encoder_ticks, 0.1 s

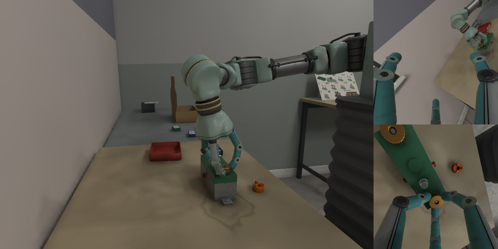R joints 80 17 -81 73 -134 126 70, 526 -89 87, -24 0 -97, -50 86 12, 24, tips 0 -19 146, 18 11 146, -18 9 146. L joints -20 61 41 138 -97 44 -124, 417 309 325, 79 -61 -11, -61 -76 -21, 142, tips 0 82 147, 71 -41 147, -71 -41 147. Torso joints 423. Base. Camera 725 466 337, -18 -96 -23, -98 19 -2
2958,2246,1130,2877,518,3486,2842,24,0,-19,146,18,11,146,-18,9,146,1816,2743,2517,3614,949,2554,637,142,0,82,147,71,-41,147,-71,-41,147,423,0,0,2048

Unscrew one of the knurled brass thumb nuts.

3022,2211,1007,2886,558,3450,2499,9,0,-7,140,1,1,137,-1,2,137,1816,2742,2518,3613,950,2554,635,142,0,82,147,71,-41,147,-71,-41,147,423,0,0,2048
